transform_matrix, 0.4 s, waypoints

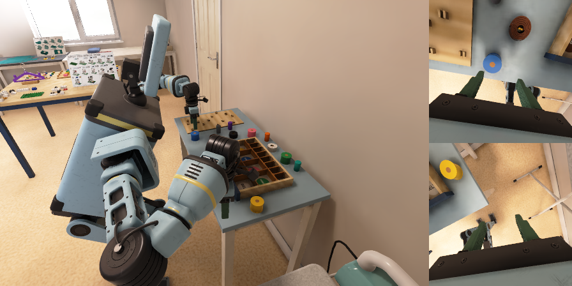R 361 -399 183, 1 0 -100, -18 -98 0, 63. L 393 293 107, 0 -1 -100, 3 -100 1, 70. Base. Camera 222 -852 720, 21 81 -54, 97 -26 -2
right matrix: 0.984 -0.178 0.010 0.361 -0.178 -0.984 -0.005 -0.399 0.010 0.003 -1.000 0.183; gripper: 0.063
left matrix: 0.999 0.035 0.001 0.393 0.035 -0.999 -0.005 0.293 0.001 0.005 -1.000 0.107; gripper: 0.070
base: 0.000 0.000 0.000

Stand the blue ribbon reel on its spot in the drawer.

right matrix: 0.984 -0.178 0.010 0.362 -0.178 -0.984 -0.006 -0.399 0.011 0.004 -1.000 0.184
left matrix: 0.999 0.043 0.003 0.396 0.043 -0.999 0.003 0.321 0.003 -0.003 -1.000 0.062
